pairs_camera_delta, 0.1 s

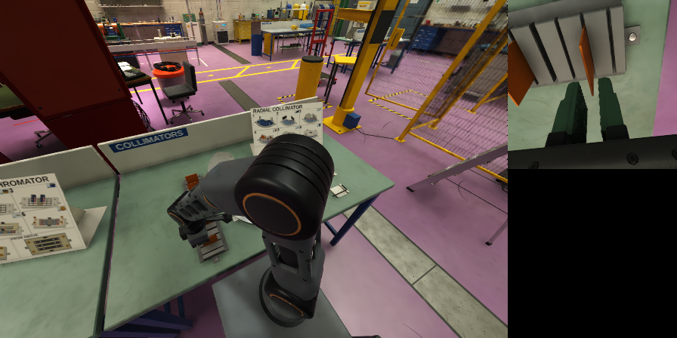R -180 237 583, 0 70 71, 42 64 -64, 16. Base. Camera 675, 0 -71 -71

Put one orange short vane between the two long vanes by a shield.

position x=+0 y=+10 z=+11 rotation rx=-0.4 ry=+0.0 rz=+0.0 | base forward=+0 left=+0 turn_left=+0.0
